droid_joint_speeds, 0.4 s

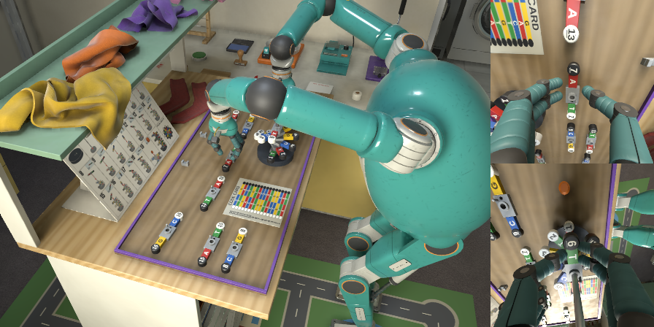R joints 120 58 -86 114 107 -75 -98, 418 -69 131, -6 9 -99, -100 5 7, 15, tips 0 -16 146, 12 16 147, -12 16 147. L joints 129 43 -118 81 -53 59 46, 553 80 67, -5 -9 -99, 100 -3 -5, 29, tips 0 24 146, 12 -23 147, -12 -22 146. Torso joints 417. Base. Camera 185 1049 930, 23 -72 -66, -95 -30 0

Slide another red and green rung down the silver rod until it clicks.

[0.00, 0.00, 0.00, 0.00, 0.00, 0.00, 0.00, 0.78, 0.000, -0.020, 0.001, 0.000, 0.016, 0.001, 0.000, 0.019, 0.001, 0.00, 0.00, 0.00, 0.00, 0.00, 0.00, 0.00, 0.77, 0.000, 0.000, 0.000, 0.000, 0.000, 0.000, 0.000, 0.000, 0.000, 0.000, 0.000, 0.000, 0.000]
